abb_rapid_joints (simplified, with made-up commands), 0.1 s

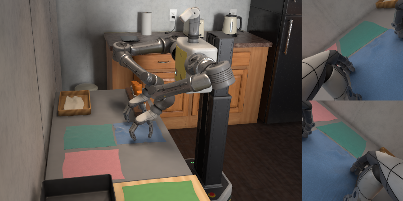R joints 94 4 -85 101 -126 94 -64, 421 182 31, 1 0 -100, 100 0 1, 62, tips 12 12 134, 25 90 136, 6 90 135, -11 90 131. L joints 46 103 -67 136 -135 45 -109, 423 376 30, 0 0 -100, -100 0 0, 62, tips 12 -12 134, 24 -90 135, 6 -90 136, -11 -91 131. Torso joints 640. Base. Camera 728 1896 853, -21 -90 -38, -98 21 3
T_ROB_R: MoveAbsJ [93.8,4.5,-84.9,100.6,-126.5,94.4,-63.6], v10, fine, tool0;
T_ROB_R: g_MoveTo 62.4;
T_ROB_R: Set_thumb [12.2,11.7,133.7];
T_ROB_R: Set_index [24.7,90.3,135.5];
T_ROB_R: Set_middle [6.3,90.3,135.1];
T_ROB_R: Set_ring [-11.4,90.5,131.1];
T_ROB_L: MoveAbsJ [45.8,102.9,-66.7,135.8,-135.0,44.7,-108.6], v10, fine, tool0;
T_ROB_L: g_MoveTo 61.8;
T_ROB_L: Set_thumb [12.2,-11.9,134.2];
T_ROB_L: Set_index [24.4,-89.6,135.4];
T_ROB_L: Set_middle [6.4,-90.1,135.7];
T_ROB_L: Set_ring [-11.2,-91.1,131.1];
Set_torso [639.8];
Set_base [0.0,0.0,0.0];

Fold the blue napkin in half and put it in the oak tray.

T_ROB_R: MoveAbsJ [93.6,4.2,-85.4,100.3,-127.0,94.2,-63.4], v40, fine, tool0;
T_ROB_R: g_MoveTo 62.6;
T_ROB_R: Set_thumb [12.6,12.1,133.7];
T_ROB_R: Set_index [24.7,90.1,135.5];
T_ROB_R: Set_middle [6.4,89.7,135.1];
T_ROB_R: Set_ring [-11.4,90.3,131.1];
T_ROB_L: MoveAbsJ [45.4,102.3,-66.9,135.6,-136.0,44.8,-108.1], v40, fine, tool0;
T_ROB_L: g_MoveTo 61.4;
T_ROB_L: Set_thumb [12.1,-12.1,134.2];
T_ROB_L: Set_index [24.4,-89.8,135.4];
T_ROB_L: Set_middle [6.5,-90.0,135.7];
T_ROB_L: Set_ring [-11.3,-90.6,131.1];
Set_base [-0.1,0.0,0.0];
